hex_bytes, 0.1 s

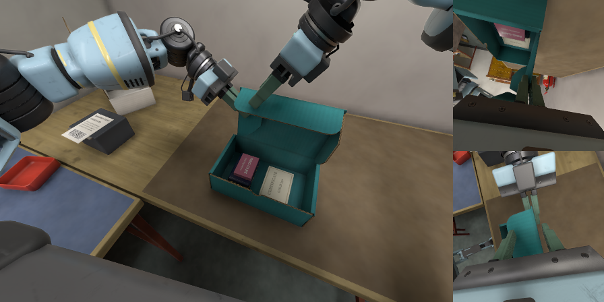R 71 172 307, -46 86 23, 45 0 89, 54. L 47 234 337, 73 57 -37, 45 0 89, 5. Base. Head 13 48. Camera 396, 0 75 66, 100 0 0

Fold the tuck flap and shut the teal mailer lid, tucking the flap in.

800800800800800800827800800800800800800FFB800800800800800
